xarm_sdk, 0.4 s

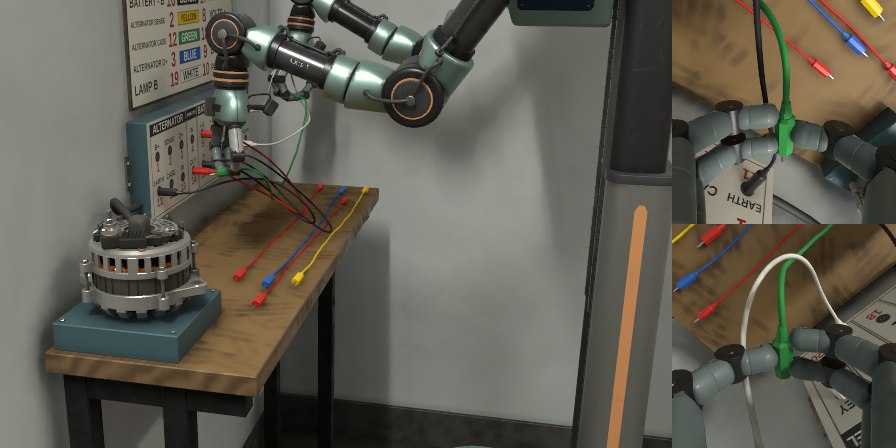R 579 -264 224, 7 18 -98, 54 82 19, 6, tips 0 -13 129, 12 11 130, -12 10 131. L 567 181 164, 3 6 -100, -57 82 3, 7, tips 0 12 128, 12 -11 130, -12 -11 130. Base. Camera 99 1460 501, 20 -93 -30, -98 -22 1
right.set_servo_cartesian([578.8, -263.9, 224.3, 169.2, -2.1, 146.9])
right.set_gripper_position(43)
right.move_thumb(0.0, -12.5, 128.8)
right.move_index(11.5, 11.3, 130.3)
right.move_middle(-11.5, 10.5, 130.6)
left.set_servo_cartesian([567.2, 180.7, 164.0, 178.4, 3.5, -145.6])
left.set_gripper_position(44)
left.move_thumb(0.0, 12.4, 128.2)
left.move_index(11.5, -11.4, 129.7)
left.move_middle(-11.5, -11.0, 129.8)
base.move(0.0, 0.0, 0.0)

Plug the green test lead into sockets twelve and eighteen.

right.set_servo_cartesian([593.9, -204.9, 197.2, 172.4, 5.1, 164.1])
right.set_gripper_position(0)
right.move_thumb(0.0, 3.7, 117.7)
right.move_index(11.5, -2.3, 122.7)
right.move_middle(-11.5, -2.7, 122.1)
left.set_servo_cartesian([583.1, 171.0, 162.0, 179.5, 4.9, -162.7])
left.set_gripper_position(0)
left.move_thumb(0.0, -2.4, 118.2)
left.move_index(11.5, 1.4, 121.9)
left.move_middle(-11.5, 2.8, 121.9)
base.move(-0.1, -0.2, 0.0)
